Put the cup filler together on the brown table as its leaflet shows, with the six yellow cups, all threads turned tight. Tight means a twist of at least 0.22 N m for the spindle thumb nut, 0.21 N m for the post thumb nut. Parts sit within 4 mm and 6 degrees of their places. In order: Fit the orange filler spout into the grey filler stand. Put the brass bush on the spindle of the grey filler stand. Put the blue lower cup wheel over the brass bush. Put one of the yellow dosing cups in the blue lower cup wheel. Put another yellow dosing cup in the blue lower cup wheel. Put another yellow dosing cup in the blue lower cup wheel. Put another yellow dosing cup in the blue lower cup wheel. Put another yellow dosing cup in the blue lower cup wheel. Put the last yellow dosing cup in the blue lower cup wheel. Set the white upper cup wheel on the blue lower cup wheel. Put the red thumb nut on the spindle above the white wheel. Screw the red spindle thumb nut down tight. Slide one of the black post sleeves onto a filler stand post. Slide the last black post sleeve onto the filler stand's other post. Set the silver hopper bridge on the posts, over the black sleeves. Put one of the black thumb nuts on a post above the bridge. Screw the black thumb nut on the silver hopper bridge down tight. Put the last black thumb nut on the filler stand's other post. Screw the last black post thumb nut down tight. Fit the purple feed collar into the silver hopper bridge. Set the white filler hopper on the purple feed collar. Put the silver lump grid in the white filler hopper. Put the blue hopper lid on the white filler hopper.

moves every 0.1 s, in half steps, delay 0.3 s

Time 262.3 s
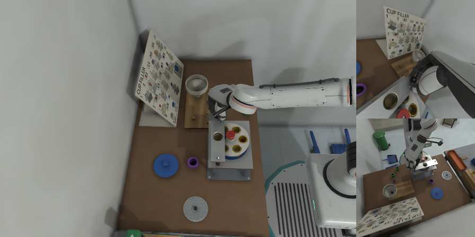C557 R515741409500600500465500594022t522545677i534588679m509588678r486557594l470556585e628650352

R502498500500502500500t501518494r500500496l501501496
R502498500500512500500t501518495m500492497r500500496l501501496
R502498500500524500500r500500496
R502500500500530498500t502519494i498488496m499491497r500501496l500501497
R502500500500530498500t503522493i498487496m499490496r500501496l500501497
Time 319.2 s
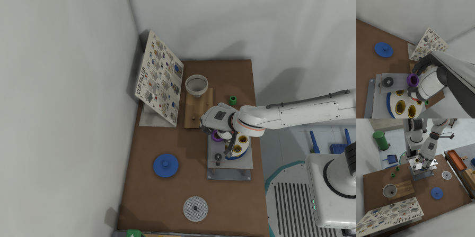C557 R513741386512598514423501564060t522527676i534606678m509609678r486557590l469556581e633649350

R480486601496484502500t500486500i500516500m500514500
R479502608496482504500t500489500i500511500m500514500
R481510607495480506500i500509500
R481514607495480506500
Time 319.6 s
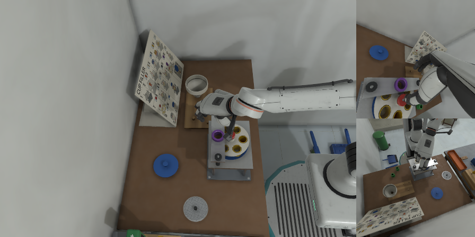C557 R511732396511599513419502559104t521502676i534627678m509628678r486557594l470555584e632649350

R481518609495478506500
R481522607495478506500
R482522605495480508500
R480524605495480508500
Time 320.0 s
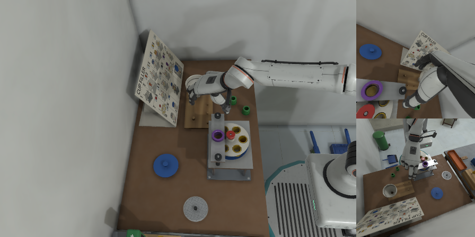C557 R506734419509599509411503546129t521491676i534642678m509642678r486557594l470556584e623651357

R482526605493478505500
R482530603493478505500
R480532601495480506500
R480536597495482506500
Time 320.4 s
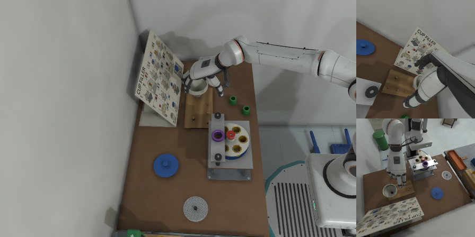C557 R503738439505600506405503532130t521491676i534642678m509642678r486557594l470556584e612656370

R483542589496484504500
R489546567498488504500
R494544538500494504500
R498530516
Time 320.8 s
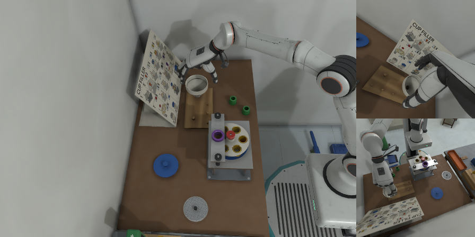C557 R497746463502600501401502514130t521491676i534642678m509642678r486557594l470556584e600669389

R500512504502500502500
hold
hold
hold
